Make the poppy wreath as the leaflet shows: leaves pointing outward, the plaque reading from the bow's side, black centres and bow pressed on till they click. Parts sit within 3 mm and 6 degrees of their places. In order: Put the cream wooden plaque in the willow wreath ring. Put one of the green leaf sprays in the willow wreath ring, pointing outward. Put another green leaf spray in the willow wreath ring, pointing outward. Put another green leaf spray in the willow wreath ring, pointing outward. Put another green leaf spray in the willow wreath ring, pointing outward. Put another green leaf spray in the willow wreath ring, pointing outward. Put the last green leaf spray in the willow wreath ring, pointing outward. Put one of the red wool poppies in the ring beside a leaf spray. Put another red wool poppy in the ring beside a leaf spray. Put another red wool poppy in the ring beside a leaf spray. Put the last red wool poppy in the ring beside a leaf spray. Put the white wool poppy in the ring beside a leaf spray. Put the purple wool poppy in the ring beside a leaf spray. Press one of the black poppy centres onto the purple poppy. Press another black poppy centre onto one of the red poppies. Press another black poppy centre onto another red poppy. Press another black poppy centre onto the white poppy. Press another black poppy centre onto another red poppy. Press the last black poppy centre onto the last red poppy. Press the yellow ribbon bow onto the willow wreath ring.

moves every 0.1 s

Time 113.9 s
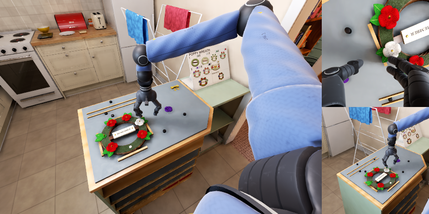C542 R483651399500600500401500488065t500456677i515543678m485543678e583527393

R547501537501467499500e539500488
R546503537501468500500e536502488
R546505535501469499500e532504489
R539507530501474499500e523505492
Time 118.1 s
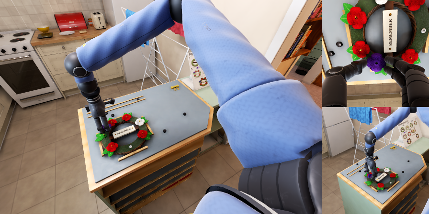C542 R422649370501600500540500408045t500466676i515534678m485535678e517515390

R477504486500493501500
R488503493
R495501496
R499500498500500501500
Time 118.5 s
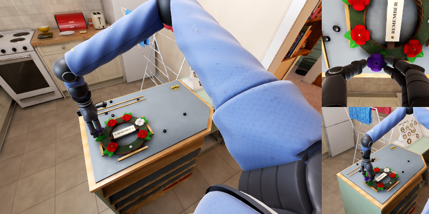C542 R415651366501600500545500411045t500466676i515534678m485535678e510516388

hold
hold
hold
R501499498
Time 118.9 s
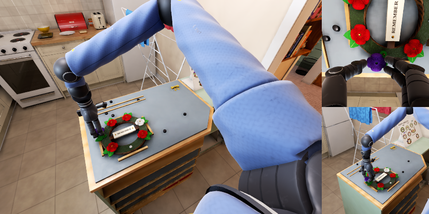C542 R415651366500600500545500411045t500466676i515534678m485535678e510516388

R504499497
R505499496
R505499496
R505499497
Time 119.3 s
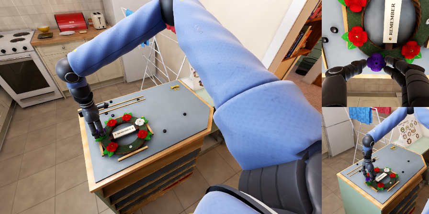C542 R417651365500600500545500411045t500466676i515534678m485535678e512516389

R505500497
R505500496
R504500496
R504499497
